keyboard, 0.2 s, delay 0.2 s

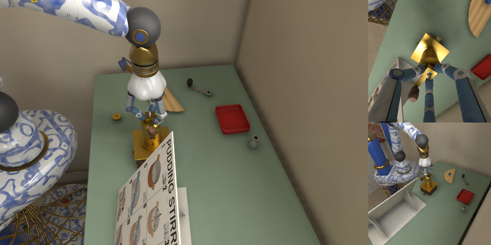R -72 514 471, 0 100 0, 96 0 27, 25, tips 0 -18 146, 17 9 147, -20 11 147. Base. Camera 699, 3 75 66, 100 -4 0

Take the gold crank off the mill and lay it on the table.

> r4 x15 thumb 0 2 -1 index -1 0 -1 middle 2 0 0
